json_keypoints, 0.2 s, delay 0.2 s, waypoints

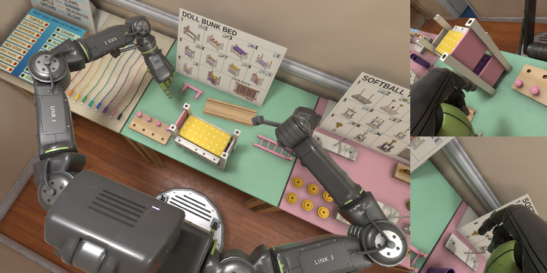R 498 -269 1029, -1 -32 -95, 100 -1 -1, 43, tips 15 7 125, 15 87 125, 6 44 75, -10 40 66, -22 39 60. L 492 241 951, 0 0 -100, 50 87 0, 70, tips 15 11 123, 15 -103 125, 6 -43 74, -10 -40 66, -21 -39 59. Base. Camera 119 -118 1829, 28 14 -95, 42 -91 -1
{"right": {"points": [499.2, -230.1, 1142.7, 466.3, -268.8, 1029.5, 529.5, -269.4, 1029.0], "thumb": [15.2, 7.0, 124.5], "index": [15.5, 86.9, 124.9], "middle": [6.2, 43.5, 74.6], "ring": [-10.1, 40.1, 66.3], "little": [-21.5, 39.1, 60.0]}, "left": {"points": [492.8, 240.6, 1070.6, 514.8, 279.7, 950.6, 470.1, 202.1, 950.6], "thumb": [14.8, 11.5, 123.2], "index": [15.0, -102.9, 124.6], "middle": [6.1, -43.4, 74.1], "ring": [-10.1, -39.9, 66.0], "little": [-21.4, -38.5, 59.2]}, "base": [0.0, 0.0, 0.000]}

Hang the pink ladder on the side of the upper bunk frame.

{"right": {"points": [498.6, -231.2, 1121.3, 466.7, -269.0, 1007.5, 529.7, -269.6, 1007.4], "thumb": [15.2, 7.0, 123.9], "index": [15.5, 87.0, 124.9], "middle": [6.2, 43.5, 74.7], "ring": [-10.1, 40.1, 66.4], "little": [-20.6, 39.2, 59.1]}, "left": {"points": [493.1, 240.4, 1048.8, 515.2, 279.6, 928.8, 470.3, 201.7, 928.8], "thumb": [14.8, 11.5, 123.1], "index": [15.0, -104.8, 124.4], "middle": [6.1, -43.5, 73.2], "ring": [-10.2, -39.8, 66.0], "little": [-20.7, -38.7, 58.9]}, "base": [0.2, -0.4, 0.001]}
